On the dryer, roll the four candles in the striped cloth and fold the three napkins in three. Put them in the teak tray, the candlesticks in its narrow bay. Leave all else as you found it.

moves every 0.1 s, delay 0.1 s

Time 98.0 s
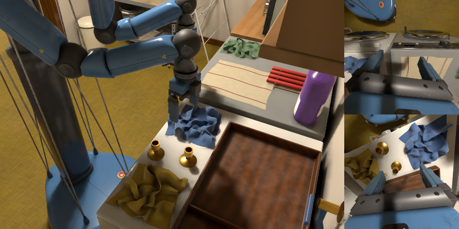C542 R508649418500600500562500579094e429605421 L512659513500600500561500579094e436625508

hold
B500501500
B500505501
B500511503
B500517504
B500523505
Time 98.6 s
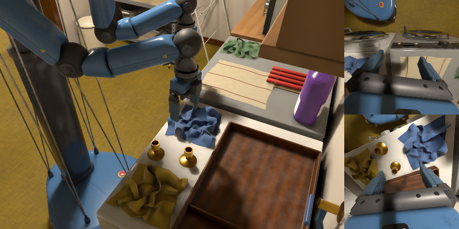C542 R509649419500600500561500579094e431605423 L513659513500600500561500579094e437625510

B499528506
B499532507
B499536508
B499540509
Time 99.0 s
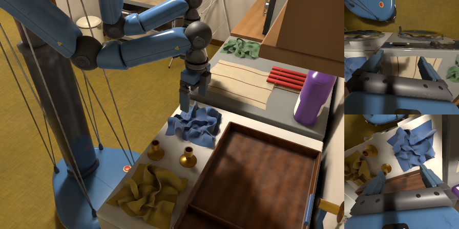C542 R518649432500600500560500580094e439605433 L520659526500600500560500580094e444625520

B499544510
B499547510
B499549511
B499552512
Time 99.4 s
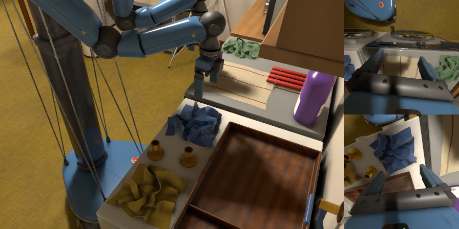C542 R530649451500600500557500582094e451605450 L529659545500600500557500582094e454625537

B499554512
B499555512
B499555512
B499556513
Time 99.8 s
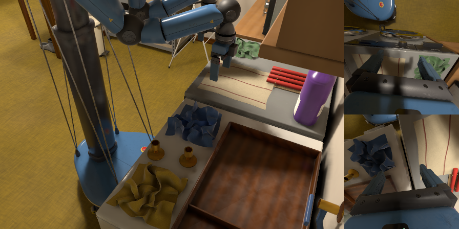C542 R543649472500600500555500584094e466605471 L539659566500600500555500584094e466625558

B499555512
B499554512
B499553512
B499551512
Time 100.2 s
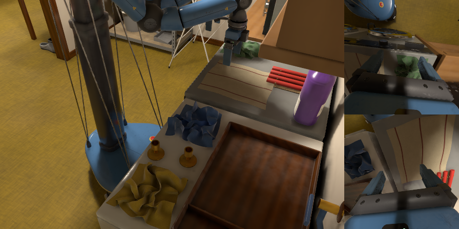C542 R560649501500600500551500586094e481605494 L552659595500600500551500586094e477625581

B499548511
B499544510
L499499499 B499541509
B499537508
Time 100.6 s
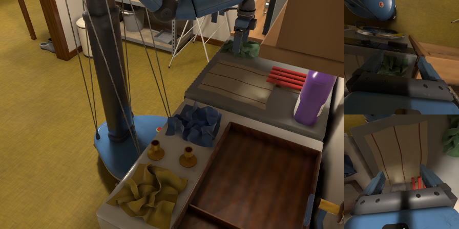C542 R572649524500600500548500588094e493605514 L561659618500600500548500588094e486625601

B499534507
B500529506
B500524505
B500518505
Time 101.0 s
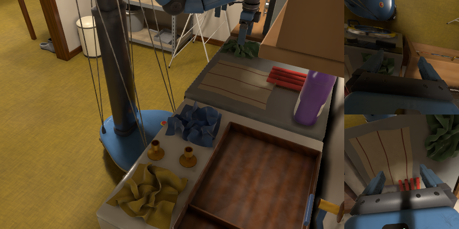C542 R579649540500600500546500589094e501604529 L566659634500600500546500589094e492625615

B500513503
B500507502
hold
hold
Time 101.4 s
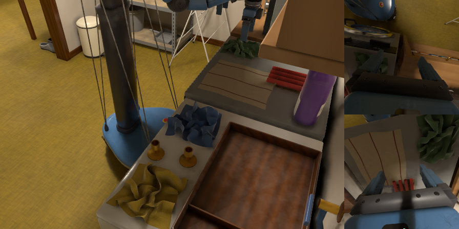C542 R583649547500600500545500589094e505604535 L569659641500600500545500589094e495625621

hold
hold
hold
hold
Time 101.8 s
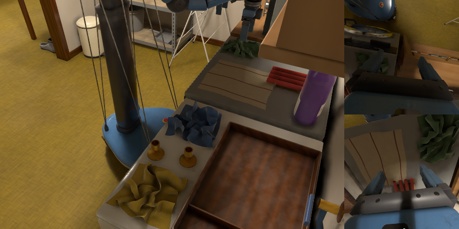C542 R582649547500600500545500589094e505604534 L568659640500600500545500589094e495625621

hold
hold
hold
R497499495500497500500 L504498492500500499460
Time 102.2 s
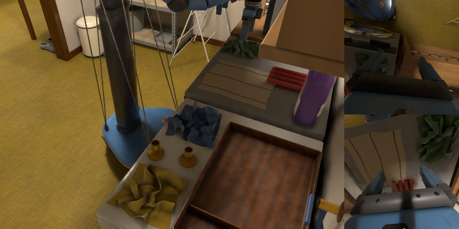C542 R582649547500600500545500589094e505605535 L568659640500600500545500589094e495625621

R495498490499493500500 L510497483500500499460
R492497485498490499500 L515496474499500499460
R490497481497487499500 L519496467498500498500
R489496477497485499500 L522495463498500497460
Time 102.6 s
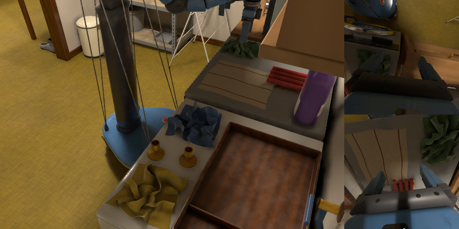C542 R580648543501600499537501593094e502606533 L572658633501600500545500589089e497625621

R488496476497484499500 L523494461499500497460
R488496476497484499500 L524494460499500498467
R488496476497484500500 L524494460498500498500
R488495477497483500500 L524494460498501497500
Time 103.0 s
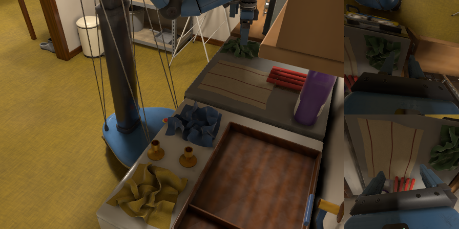C542 R575647533503600495514505599094e497611530 L582656617505600498545499589031e504625621

R488496477497484499500 L523494461498501497500
R488496477497484499500 L523494461498500497500
R488495476497484499500 L523494460498500497500
R487496477497484499500 L524494460498500497500
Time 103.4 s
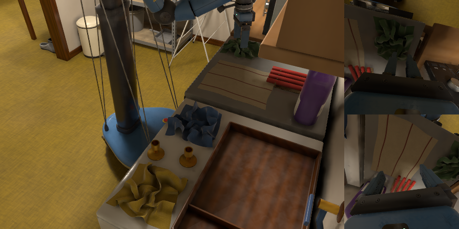C542 R570645523506599492489509599094e491614526 L592653599509600496546500589027e514623618

R488496477497484499500 L524494460498500497500
R489496476496484499500 L523494461
R488496476496484500500 L523494461499500498500
R488495477497484500500 L524494460498500497500
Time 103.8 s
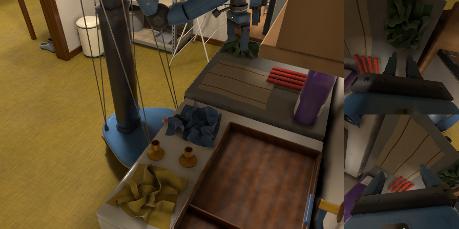C542 R565643512510599489465514593094e485617523 L603651581512599494546500589027e525620611

R488495477497483499500 L524494460498500497500
R488496477497483499500 L523493460498501497500
R488496477497484499500 L523493460498501497500
R488496476497484499500 L523494461499500497500
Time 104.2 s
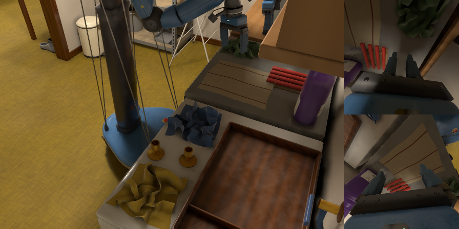C542 R559641502514598488443518580094e480619520 L613649564516598492546500589027e535614602

R488496476497484499500 L523494461499500497500
R488496477497484499500 L523494460498500497500
R488495477497484499500 L523494461498500497500
R489496479497486500500 L521494465
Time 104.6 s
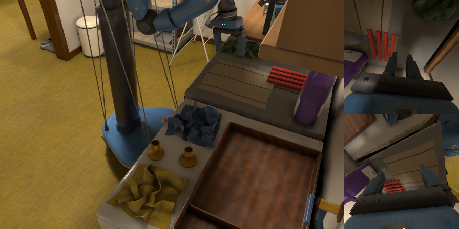C542 R554639492519597488426523563094e475620518 L623646546520598490546500589027e545605592

R491497483497488500500 L518495470499500498500
R493498487498491499500 L514496479499500498500
R496498492499494499500 L508497487
R498498497 L504498494499500499500
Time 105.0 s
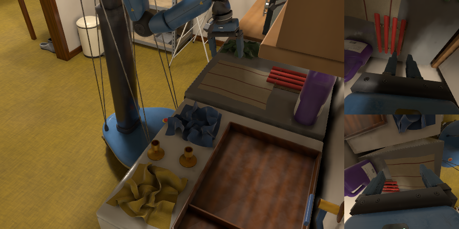C542 R550638484523597488415525547094e472621516 L631644533522597489546500589027e552595584

R499499500
hold
hold
hold
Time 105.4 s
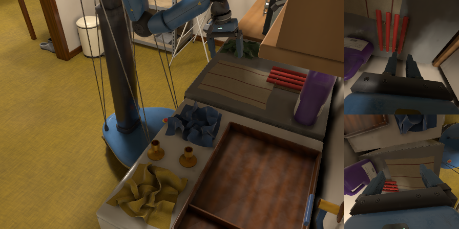C542 R550638483523597488414526545094e472621516 L632644531523597488546500589027e553594583

R500504500e501504500 L499504500e500504500
R500510500e501510500 L499510500e500511500
R500517500e500517500 L500517500e500517500
R500522500e499520500 L501522500e500520500
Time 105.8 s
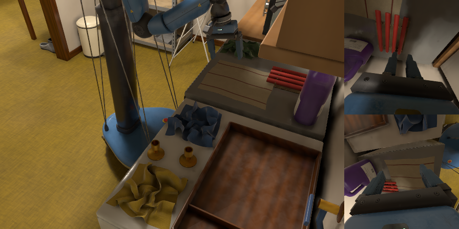C542 R550640483523597488414526545094e472623516 L632646531523597488546500589027e553596583

R500526500e498521501 L500526500e500521500
R500523500e499521501 L500523500e499521500
R499519500e500521500 L499519500e500521500
R499519500e500521500 L500519500e500521500
